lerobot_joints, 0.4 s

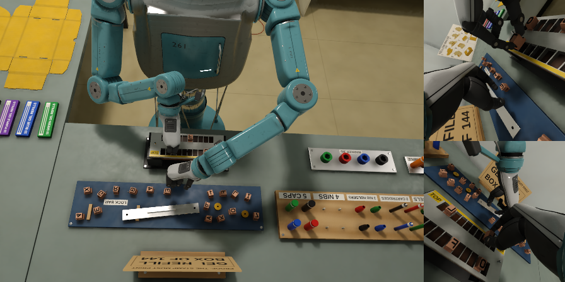R joints 37 12 -52 124 2 -111 54, 419 -48 104, 0 0 -100, 100 1 0, 6, tips 15 32 124, 16 60 126, 6 45 63. L joints 80 16 -89 73 94 -47 -50, 536 -24 72, 20 -2 -98, 8 100 0, 14, tips 15 -26 125, 15 -67 125, 7 -44 74. Torso joints 309. Base. Camera 860 -15 1017, -46 9 -89, 0 100 10
{"right_j1.pos": 37.0, "right_j2.pos": 12.0, "right_j3.pos": -52.3, "right_j4.pos": 124.4, "right_j5.pos": 1.9, "right_j6.pos": -110.6, "right_j7.pos": 53.5, "right_grip.pos": 6, "right_thumb_x.pos": 15.3, "right_thumb_y.pos": 31.9, "right_thumb_z.pos": 124.4, "right_index_x.pos": 15.5, "right_index_y.pos": 60.1, "right_index_z.pos": 125.6, "right_middle_x.pos": 6.1, "right_middle_y.pos": 45.4, "right_middle_z.pos": 63.1, "left_j1.pos": 80.5, "left_j2.pos": 16.5, "left_j3.pos": -89.1, "left_j4.pos": 73.1, "left_j5.pos": 94.5, "left_j6.pos": -47.0, "left_j7.pos": -49.8, "left_grip.pos": 15, "left_thumb_x.pos": 14.9, "left_thumb_y.pos": -26.3, "left_thumb_z.pos": 124.7, "left_index_x.pos": 15.5, "left_index_y.pos": -67.0, "left_index_z.pos": 125.4, "left_middle_x.pos": 6.6, "left_middle_y.pos": -43.5, "left_middle_z.pos": 74.0, "t1.pos": 308.6, "forward.pos": 0.0, "left.pos": 0.0, "turn_left.pos": 0.0}

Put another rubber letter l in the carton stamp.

{"right_j1.pos": 35.9, "right_j2.pos": 12.6, "right_j3.pos": -53.0, "right_j4.pos": 123.6, "right_j5.pos": 1.1, "right_j6.pos": -108.6, "right_j7.pos": 54.0, "right_grip.pos": 0, "right_thumb_x.pos": 16.2, "right_thumb_y.pos": 39.7, "right_thumb_z.pos": 122.5, "right_index_x.pos": 16.6, "right_index_y.pos": 52.3, "right_index_z.pos": 123.4, "right_middle_x.pos": 6.0, "right_middle_y.pos": 45.3, "right_middle_z.pos": 62.9, "left_j1.pos": 80.5, "left_j2.pos": 16.5, "left_j3.pos": -89.1, "left_j4.pos": 73.1, "left_j5.pos": 94.5, "left_j6.pos": -46.9, "left_j7.pos": -49.8, "left_grip.pos": 14, "left_thumb_x.pos": 15.1, "left_thumb_y.pos": -26.4, "left_thumb_z.pos": 124.8, "left_index_x.pos": 15.4, "left_index_y.pos": -67.2, "left_index_z.pos": 125.4, "left_middle_x.pos": 6.5, "left_middle_y.pos": -43.6, "left_middle_z.pos": 74.2, "t1.pos": 308.6, "forward.pos": 0.0, "left.pos": 0.0, "turn_left.pos": 0.0}
